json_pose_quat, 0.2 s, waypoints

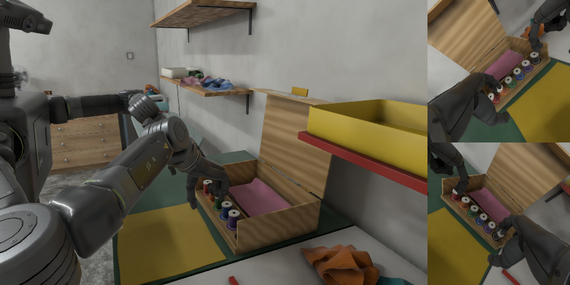R 476 -246 147, 2 7 -100, 97 24 4, 58, tips 15 10 124, 24 83 125, 6 83 125, -10 41 66, -21 39 60. L 474 -58 147, 3 -7 -100, -97 23 -4, 58, tips 15 -10 124, 23 -84 125, 6 -83 125, -10 -40 66, -22 -40 59. Base. Camera 280 -794 492, 35 88 -32, 93 -37 -1
{"right": {"position": [0.476, -0.246, 0.147], "rotation": [0.013, -0.614, -0.789, -0.034], "gripper": 0.058, "thumb": [0.015, 0.010, 0.124], "index": [0.024, 0.083, 0.125], "middle": [0.006, 0.083, 0.125], "ring": [-0.010, 0.041, 0.066], "little": [-0.021, 0.039, 0.060]}, "left": {"position": [0.474, -0.058, 0.147], "rotation": [0.012, 0.618, -0.785, 0.036], "gripper": 0.058, "thumb": [0.015, -0.010, 0.124], "index": [0.023, -0.084, 0.125], "middle": [0.006, -0.083, 0.125], "ring": [-0.010, -0.040, 0.066], "little": [-0.022, -0.040, 0.059]}, "base": [0.000, 0.000, 0.000]}

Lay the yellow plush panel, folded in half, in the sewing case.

{"right": {"position": [0.435, -0.251, 0.135], "rotation": [0.019, -0.611, -0.791, -0.029], "ring": [-0.010, 0.040, 0.066]}, "left": {"position": [0.434, -0.063, 0.134], "rotation": [0.018, 0.619, -0.785, 0.030], "thumb": [0.015, -0.011, 0.124], "index": [0.023, -0.083, 0.125], "ring": [-0.010, -0.041, 0.065], "little": [-0.021, -0.040, 0.059]}}
